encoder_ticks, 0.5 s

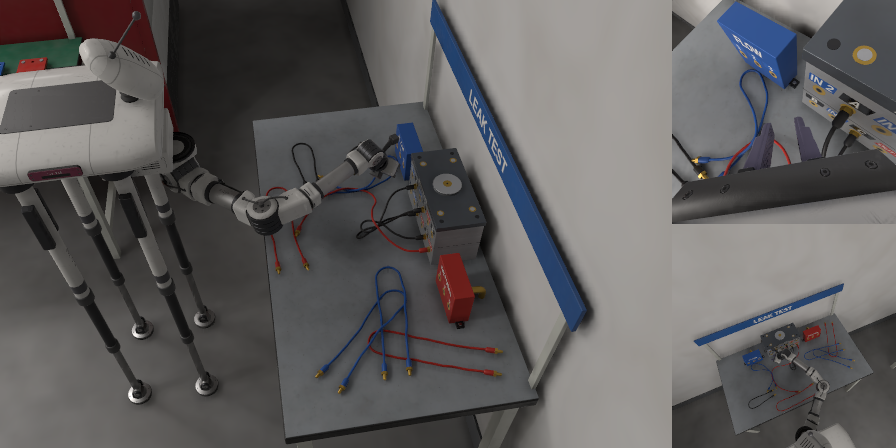R joints 52 95 -83 81 -74 64 -21, 900 -19 157, 38 43 -82, 75 -66 1, 29. Torso joints 631. Base. Camera 518 -1439 1621, 9 64 -76, 99 -16 -2
2640,3132,1104,2970,1206,2781,1804,29,631,0,0,2048

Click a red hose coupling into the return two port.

2450,3103,1110,2851,1257,2876,1575,29,631,0,0,2048
